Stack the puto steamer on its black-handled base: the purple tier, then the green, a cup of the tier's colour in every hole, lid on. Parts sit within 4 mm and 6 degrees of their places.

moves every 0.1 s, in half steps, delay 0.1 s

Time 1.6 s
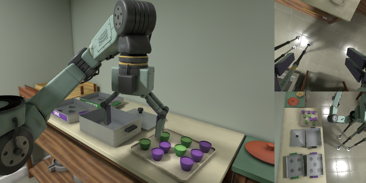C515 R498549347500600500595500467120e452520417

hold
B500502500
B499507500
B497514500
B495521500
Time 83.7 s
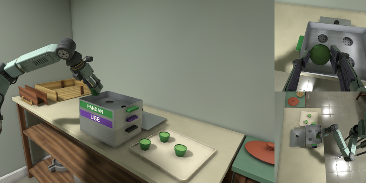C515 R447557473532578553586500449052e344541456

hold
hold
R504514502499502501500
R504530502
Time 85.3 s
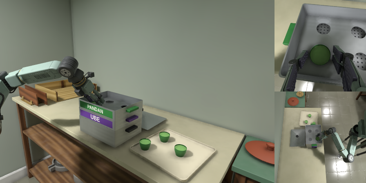C515 R447575473532579552586500448064e342550456

R504464499
R523446493500498500500
R547438487501496501500
R575446481503492500500
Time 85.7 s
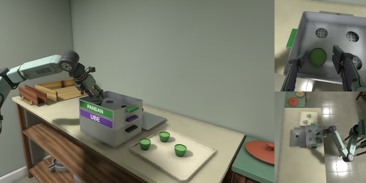C515 R450567473531579553586500449064e345546457

R591466475501488499500
R600482474501484499500
R602490473501484499500
R602496473504482499500
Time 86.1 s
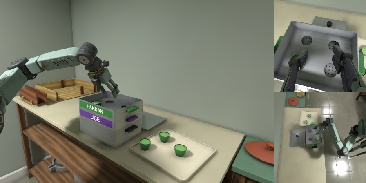C515 R469560468526578556590500457064e366534460

R603500471504480499500e631476490
R605500473504480499500
R605500473503480497500
R603498471503480497500
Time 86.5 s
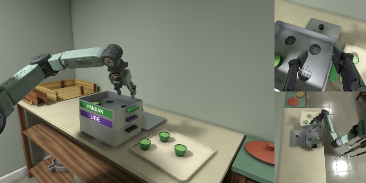C515 R491560462518577561596501471064e394528458

R603500471504480499500
R603502471504478499500
R602506473504478499500
R600516474504480499500
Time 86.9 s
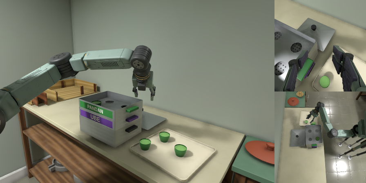C515 R513560456508576565599501487064e420526448

R596530475504482499500
R588554478504482499500
R570574482504482499500
R549594488504484499500
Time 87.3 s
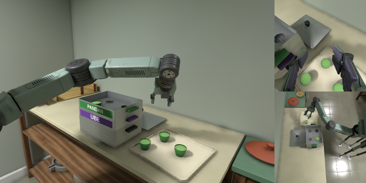C515 R531567451499574567600501501064e443531433

R529602496504486499500
R511604501503488500500
R503600500501488499500
R500578500501492499500
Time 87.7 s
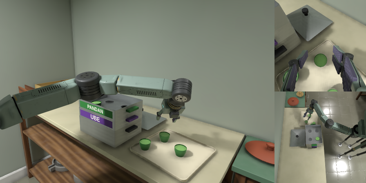C515 R537588449491572569599501512064e453543425

R500554500
R500526500500498500500
hold
hold
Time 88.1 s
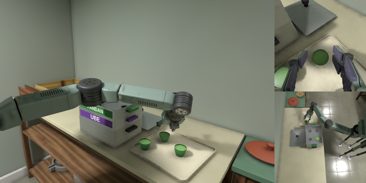C515 R537597449489572569599500515064e455549424

hold
R500510503
R501522504
R500534503
R500538500
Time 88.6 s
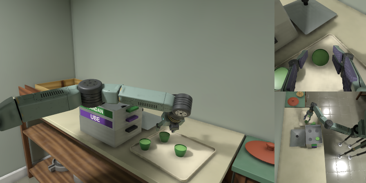C515 R537600450489572569599500516064e455550424

R500536500
R500528500
R500514500
hold
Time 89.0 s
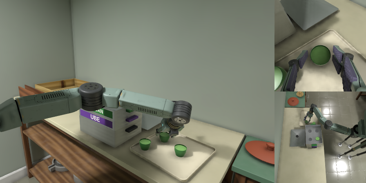C515 R537607450489572569599500515064e455554424

R500500500
R500500500499500499485
hold
R500500500500500500500
hold
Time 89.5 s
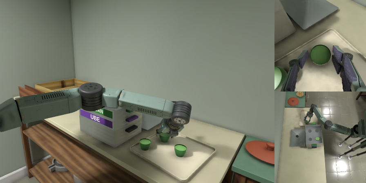C515 R537607450490572568599500515056e455554425

hold
hold
R500500500500500500496
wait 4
R500482500
R500458500
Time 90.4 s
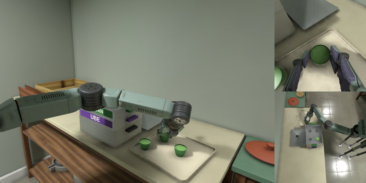C515 R537607450489572568599500515052e455554425

R500424500
R500404500
R501390501
R499386501500502500500
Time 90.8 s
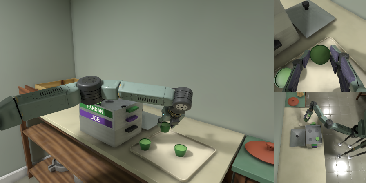C515 R537590450490572568599500515052e455547424

R493384504500506500500
R482388510500510500500
R462396523501514501500
R442414534501516501500e432450562
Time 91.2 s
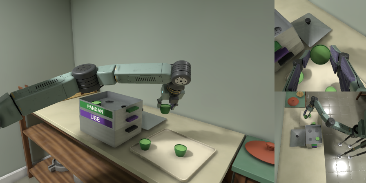C515 R533564452494572569600500508052e449532426

R423440545500516500500
R409466555500516500500
R399486558499518501500
R398500557499520501500
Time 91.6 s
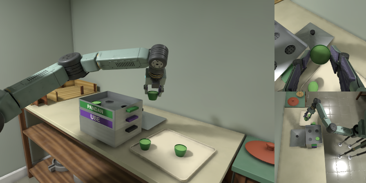C515 R516555462503572569600500495052e427525443

R396504558499520501500
R396506558499520501500
R401506557499520501500
R401508557500520500500
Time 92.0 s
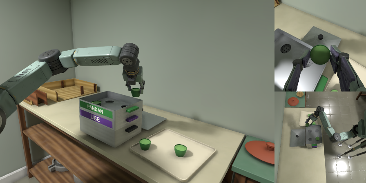C515 R497556472512572568598500482052e407524453

R401506557500518500500
R399506556500516500500e370528517
R402504556499514501500
R408504553499512501500
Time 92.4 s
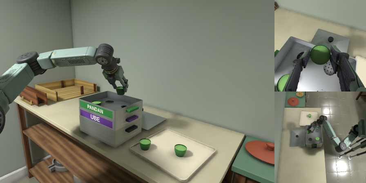C515 R474557486522572566595500468052e372529459

R427502541500508500500
R449504527500504500500
R474502516500502500500
hold
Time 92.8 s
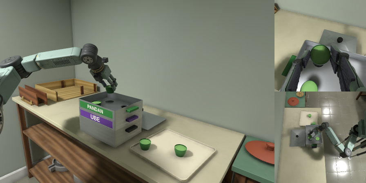C515 R463558492525572565593500464052e360532458

hold
hold
R500514497
R499530496
